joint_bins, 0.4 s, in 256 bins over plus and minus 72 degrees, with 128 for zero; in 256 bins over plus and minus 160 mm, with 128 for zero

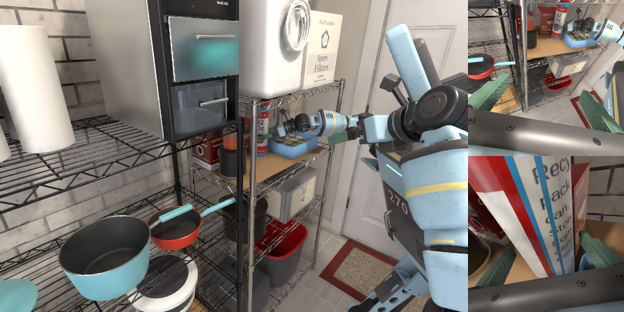R joints 122 113 -100 111 -127 27 36, 443 -666 220, 89 -27 -37, -29 -96 -1, 99. L joints 109 34 -31 127 -78 81 21, 335 47 456, 23 -83 -50, -97 -23 -5, 110. Torso joints 450. Camera 634 602 663, -3 -91 -41, -100 4 0

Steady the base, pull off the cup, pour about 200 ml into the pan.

126 142 128 146 135 124 118 215 126 128 128 128 127 127 127 255 130
